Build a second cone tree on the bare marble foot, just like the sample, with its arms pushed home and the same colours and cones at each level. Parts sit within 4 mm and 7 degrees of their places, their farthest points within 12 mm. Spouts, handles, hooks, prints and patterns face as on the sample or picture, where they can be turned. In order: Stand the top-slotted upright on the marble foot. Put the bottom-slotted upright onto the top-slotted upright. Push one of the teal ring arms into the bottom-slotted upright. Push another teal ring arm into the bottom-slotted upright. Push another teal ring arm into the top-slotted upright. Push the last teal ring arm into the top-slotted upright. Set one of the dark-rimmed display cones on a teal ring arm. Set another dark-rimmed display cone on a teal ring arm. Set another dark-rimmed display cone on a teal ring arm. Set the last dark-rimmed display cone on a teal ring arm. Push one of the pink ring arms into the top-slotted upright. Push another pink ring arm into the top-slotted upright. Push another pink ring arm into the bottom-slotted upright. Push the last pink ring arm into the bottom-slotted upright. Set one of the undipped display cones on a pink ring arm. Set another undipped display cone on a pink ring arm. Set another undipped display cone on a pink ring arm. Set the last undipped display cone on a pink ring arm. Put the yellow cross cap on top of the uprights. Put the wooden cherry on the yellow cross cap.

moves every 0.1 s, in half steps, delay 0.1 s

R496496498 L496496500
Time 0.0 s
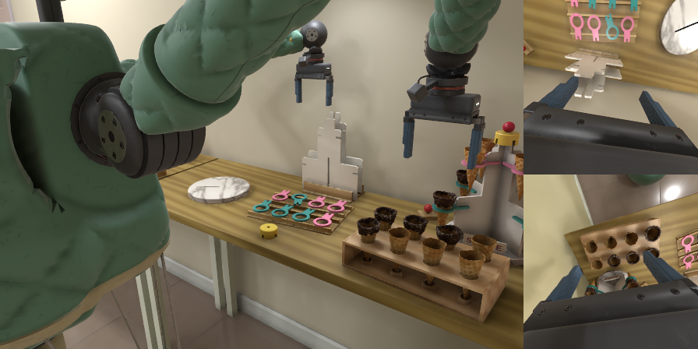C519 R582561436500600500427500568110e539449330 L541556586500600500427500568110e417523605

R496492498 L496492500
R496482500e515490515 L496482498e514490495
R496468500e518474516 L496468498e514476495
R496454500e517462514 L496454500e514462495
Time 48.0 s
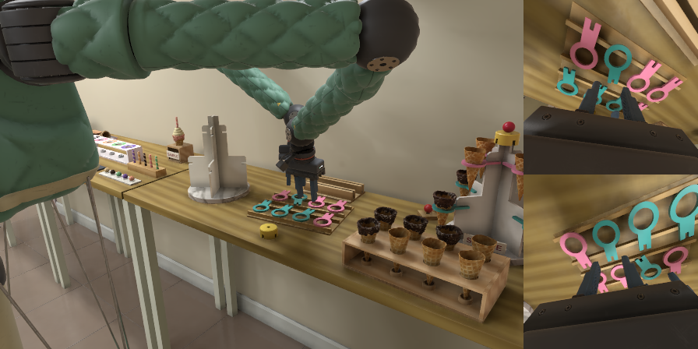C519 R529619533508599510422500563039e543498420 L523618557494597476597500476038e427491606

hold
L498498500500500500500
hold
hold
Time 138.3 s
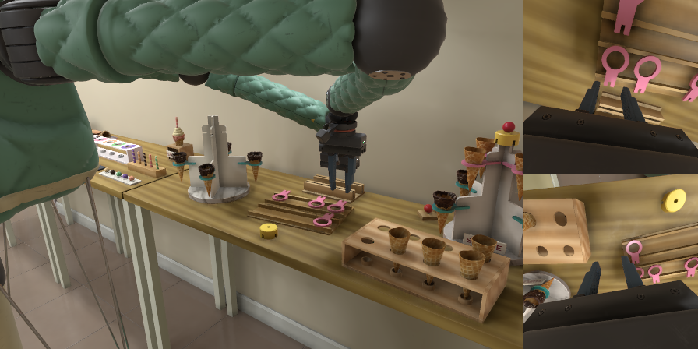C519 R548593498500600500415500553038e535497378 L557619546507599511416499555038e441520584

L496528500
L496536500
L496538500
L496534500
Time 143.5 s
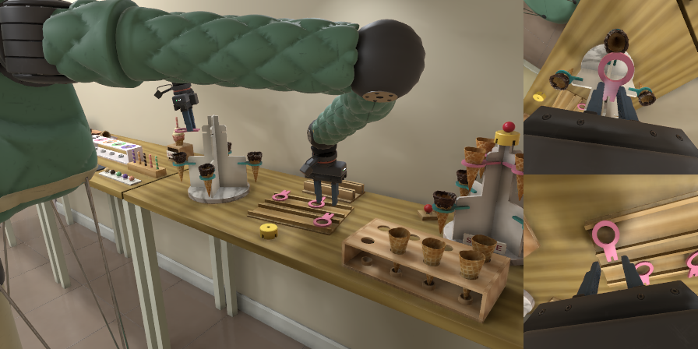C519 R542619523507599511415500553038e541509402 L434577602514599498514500599023e314487650

L498498498
hold
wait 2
L498498498
hold
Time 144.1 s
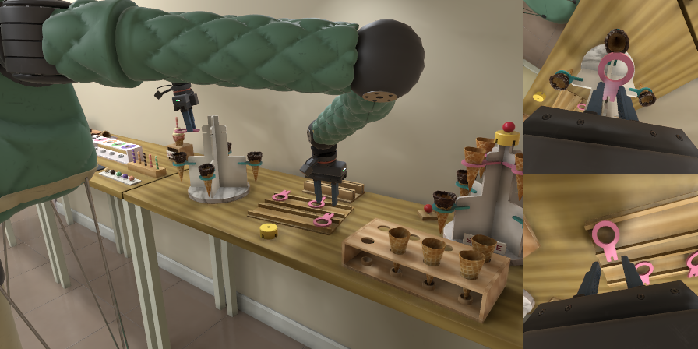C519 R542619523507599511415500553038e541509402 L434578602514599498514500599023e314488650

R500498498 L500498498
hold
L498498498
R498496498
R498500498
R498508498
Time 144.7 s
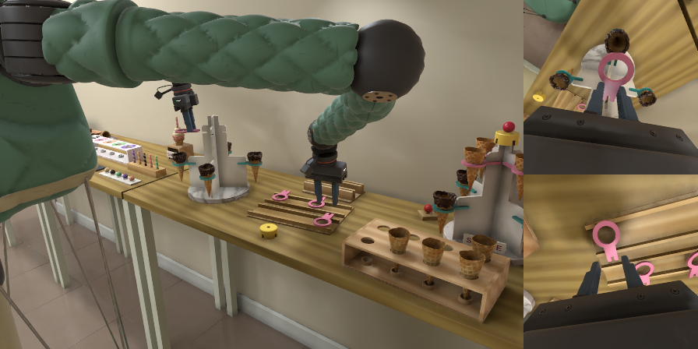C519 R543619523507599511415500553038e541509402 L434578602514599498514500599023e314488650

R498522500
R498534500
R498540500
R498538498
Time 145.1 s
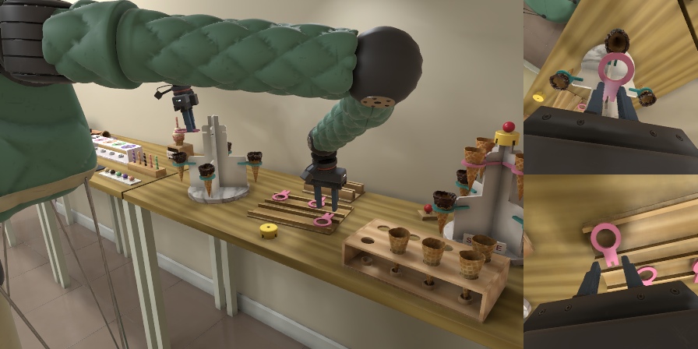C519 R543625523507599511415500553038e541511404 L434578602514599498514500599023e314488650

R498530498e502512524
R498518500e502506522
R498508500e502508518
hold
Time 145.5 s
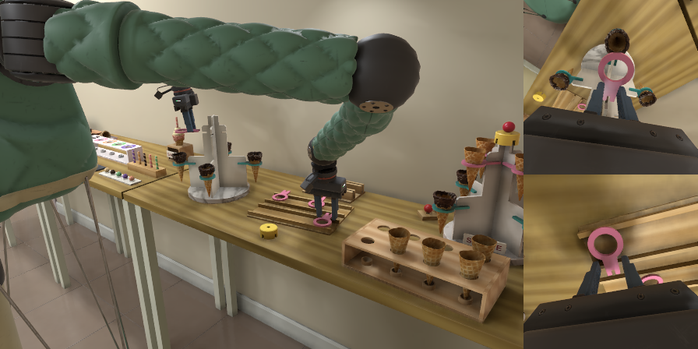C519 R543631523507599511415500553038e541513406 L434578602514599498514500599023e314487650

hold
hold
R500498498500500500462
hold
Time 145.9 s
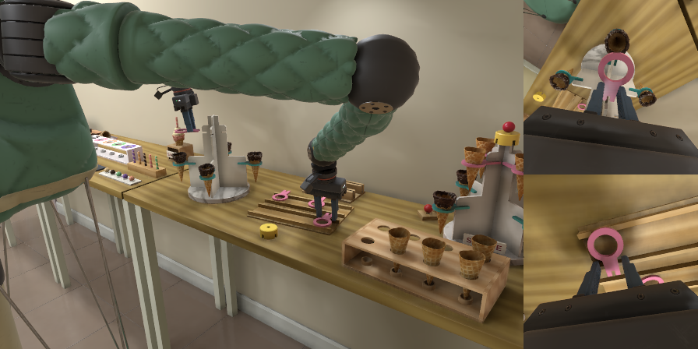C519 R543631523507599511415500553038e541514406 L434578602514599498514500599023e314488650

hold
hold
hold
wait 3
R498488498
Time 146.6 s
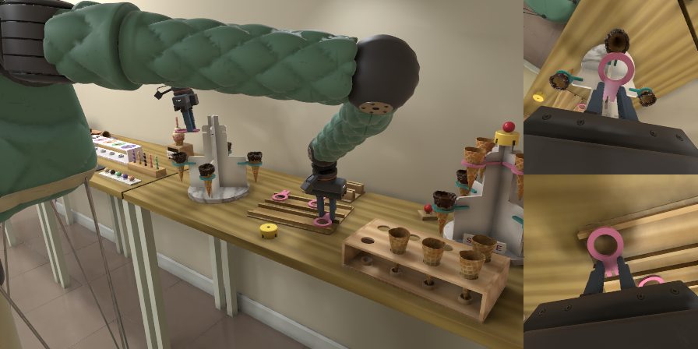C519 R543631523507599511415500553024e541514406 L434578602514599498514500599023e314488650

R496476500
R492458505502508500500
R487448509502518502500
R478444520501534506500
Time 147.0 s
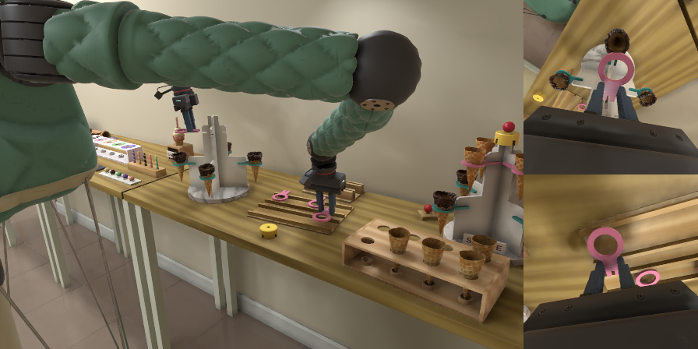C519 R542626524508599512417500556024e541512405 L434578602514599498514500599023e314488650

R469452531501552510500
R460460540503568512500e504504546
R456466544503576512500e505506550
R454470547501578512500e505510550
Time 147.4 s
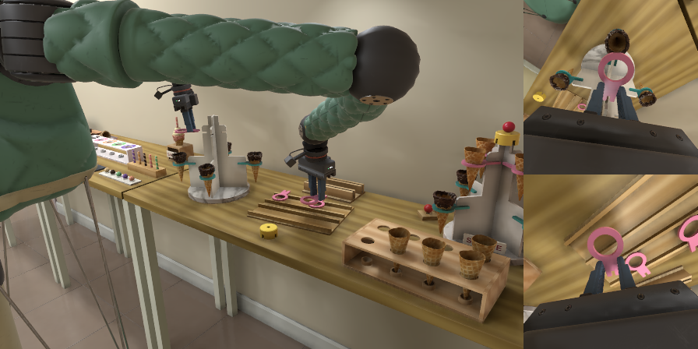C519 R535616531505599511446494584024e541511408 L434578602514599498514500599023e314487650

R452470549501580512500e503518556
R454468547501580512500e503512552
R452466547501582512500
R454468545501582512500
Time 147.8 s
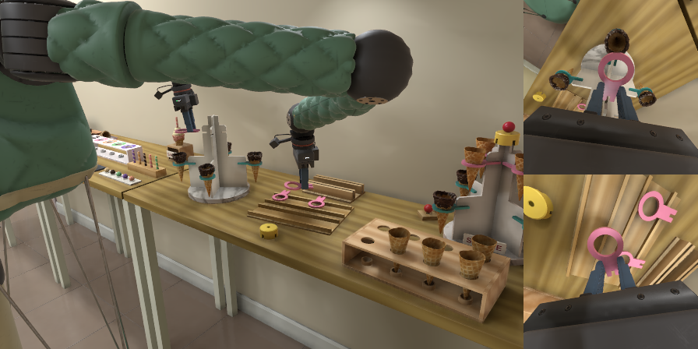C519 R526611541502600509502491600024e542512417 L434578602514599498514500599023e314487650

R452468547499582510500
R454470545499582510500e498512562
R452470547499580510500e498510560
R456470546499580510500e497510557
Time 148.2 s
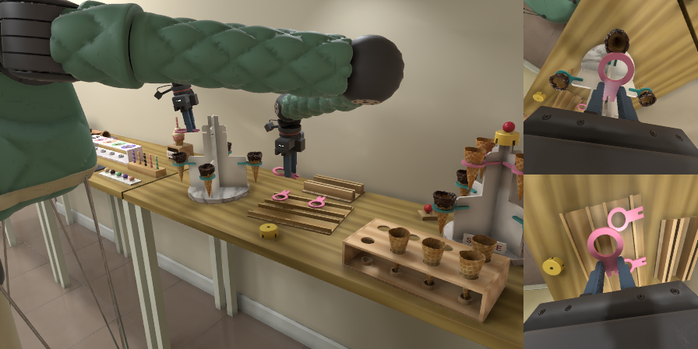C519 R516604551499600508558494581024e542514426 L434578602514599498514500599023e314487650

R454472545497580510500
R454468545497582510500
R454468545497582510500
R456470544495580511500
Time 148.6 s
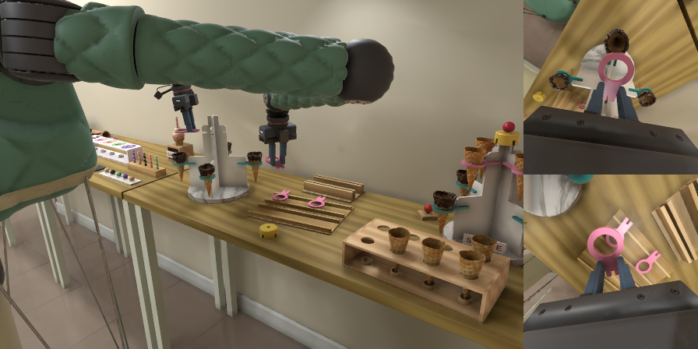C519 R507599561496600507594501535024e541516436 L434578602514599498514500599023e314487650

R454468545495582509500e490506565
R454468545493582509500e490504563
R454468545493580509500e488506563
R454470545493582509500
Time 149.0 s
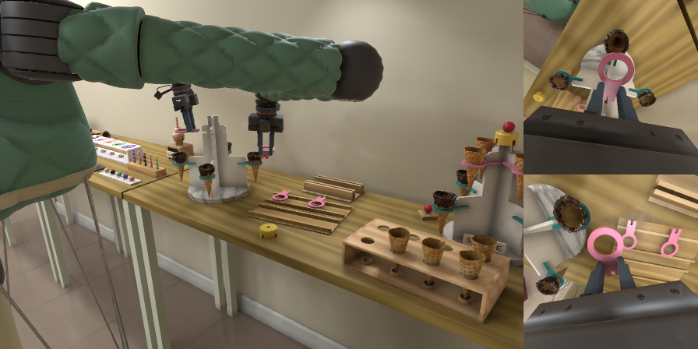C519 R497593571493600505597508477024e540516448 L434578602514599498514500599023e314487650

R456468544493580507500
R456470544493580507500
R456470544491580507500
R456468544491582507500e480502566
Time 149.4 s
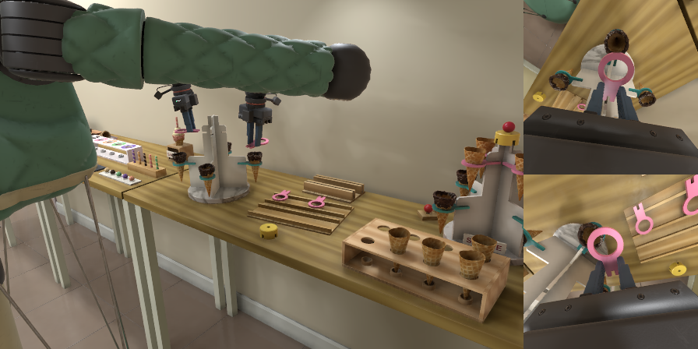C519 R488587581490599504567510426024e537518459 L434578602514599498514500599023e314487650

R456470542491580507500e480500564
R456470542491576507500
R458472540491574507500
R467474531492560505500
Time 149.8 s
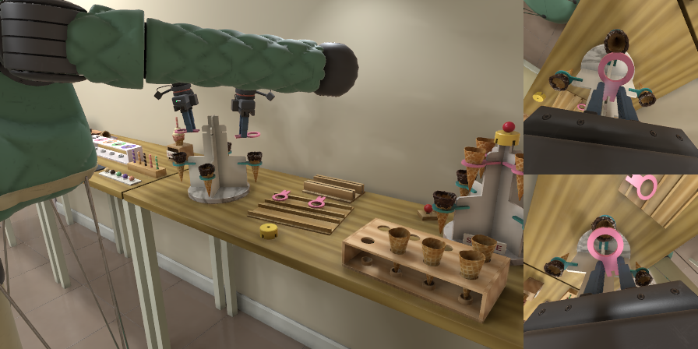C519 R479581591487599503516505401024e534517471 L434578602514599498514500599023e314487650

R474480523492546503500
R485488511496528502500
R492492505498514500500
hold
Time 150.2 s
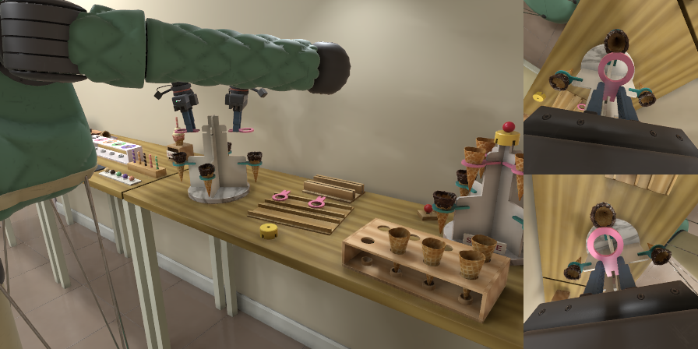C519 R474578596486599502487501401024e531517478 L434578602514599498514500599023e315487650

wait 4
R500498496
hold
hold
R502496496
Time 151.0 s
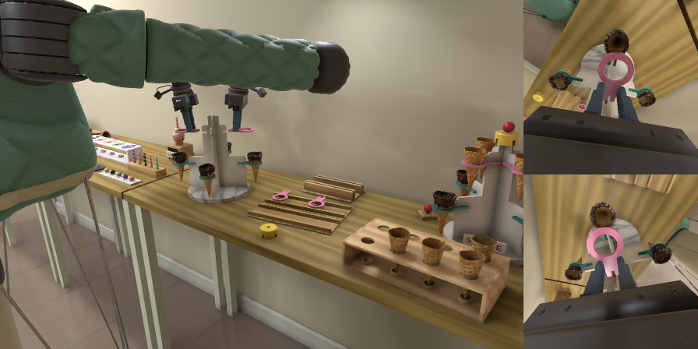C519 R474578596487599502486500401024e531517478 L434578602514599498514500599023e315487650

hold
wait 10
L501496494
hold
hold
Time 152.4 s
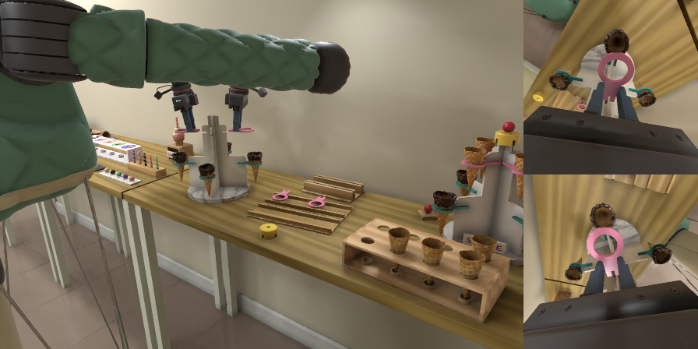C519 R474578596487599502486500401024e531517478 L434578602514599498514500599023e315487650

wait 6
R498500496 L502498496
R494502499 L506502495500502500500
R492504499 L508504495
R490502499 L510502497
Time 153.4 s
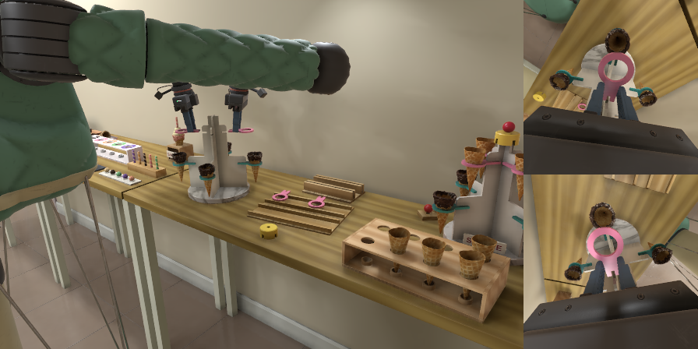C519 R474578596487599502486500401024e531517478 L434578601514599498515500599023e316487650

R488500499 L510500497
R488498499 L512498495
R488498497 L511498493
R488496497500500502500 L512496495
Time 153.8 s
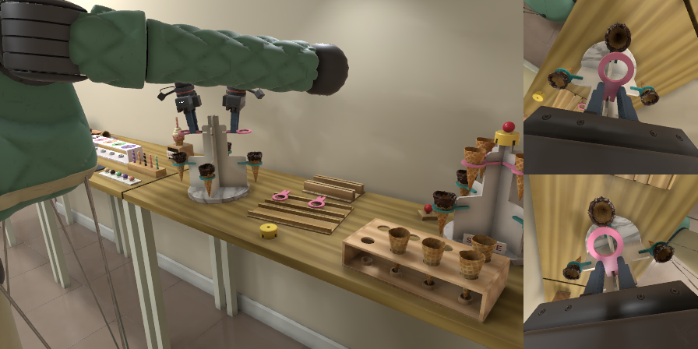C519 R471579596487599502486500401024e530518479 L437579601514599498515500599023e318488650

R488496499 L512496495500500498500
R484496500 L514496495
R482498500 L512496495
R482498500 L512496495
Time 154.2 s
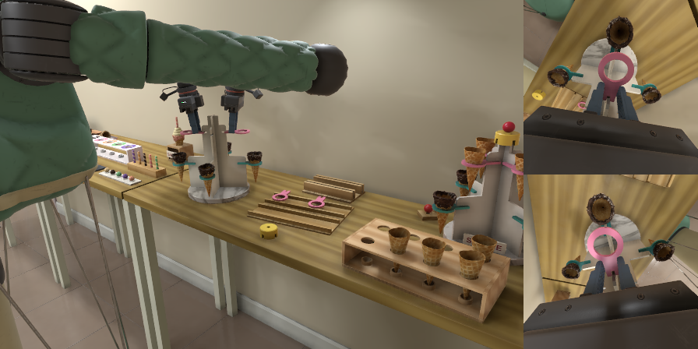C519 R470579597487599502486500401024e530518480 L439579601514599498515500599023e320488650

R482498498 L512498495
R486500497 L510500495
R486500499 L510500495
R486500499 L510498495
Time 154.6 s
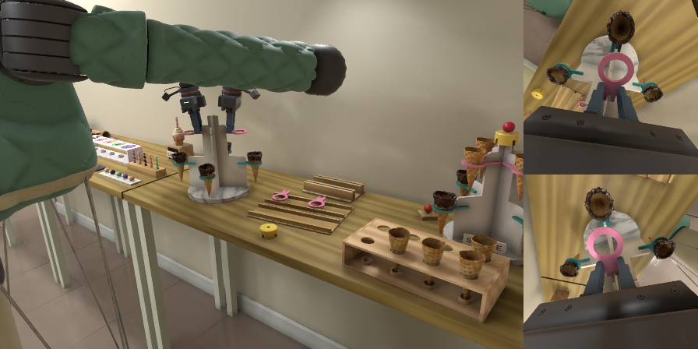C519 R468579597487599502486500401024e529518481 L441579601514599498515500599023e322488650

R482500500 L512498495
R480500500 L512498495e526498500
R478500500 L512498495
R476502498 L512498495
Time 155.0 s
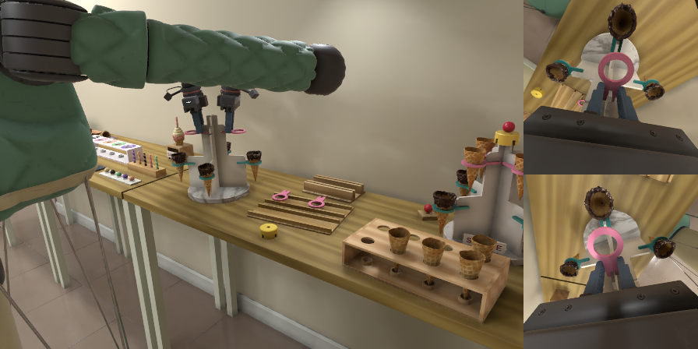C519 R467579597487599502486500401024e529518482 L443579600514599498515500599023e324487650

R480500498 L512498495
R486498499500498504500 L512496495
R490498499
hold
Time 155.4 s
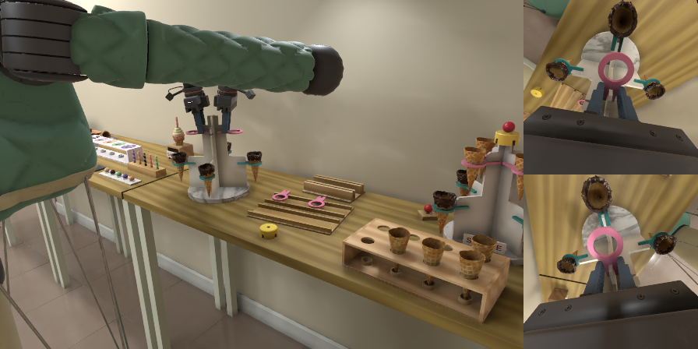C519 R464579597486599502486500401024e528518483 L444579600513599498515500599023e326487650

hold
R495496494502500502500 L502496496
R499498494502502500515 L498496498502500498515
L498496498502500500500
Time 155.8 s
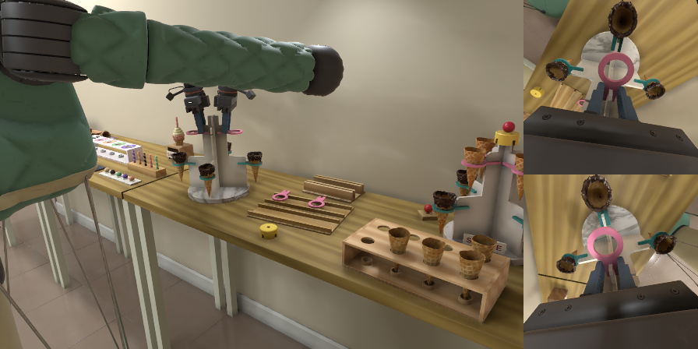C519 R464579597486599502487500401024e528518483 L444579600513599498515500599023e326487650

R502498496500500500500
hold
R502494498
R500486498
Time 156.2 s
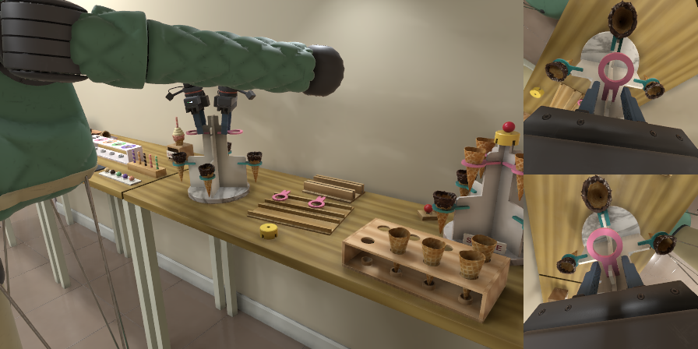C519 R464580597487599502486500401039e529518483 L444579600513599499515499599038e326487650

R500476496
R503462494502496500500
R509452489502488500500 L500496496
R522452482504472498500
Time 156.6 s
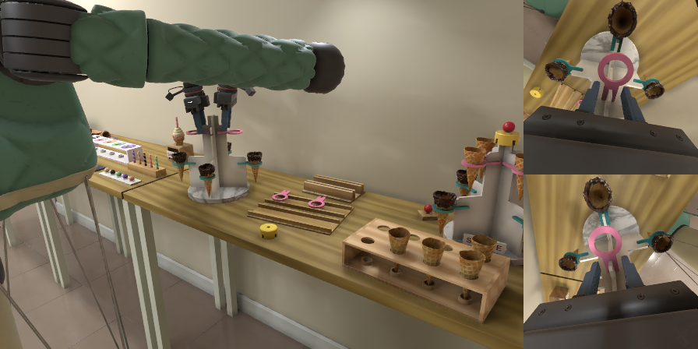C519 R465575597487599503487501401039e529516482 L444579600513599499515499599038e326487650

R536462474504456498500
R551476465506440497500
R560490460508430497500 L500496498
R566498458510424497500 L500488498
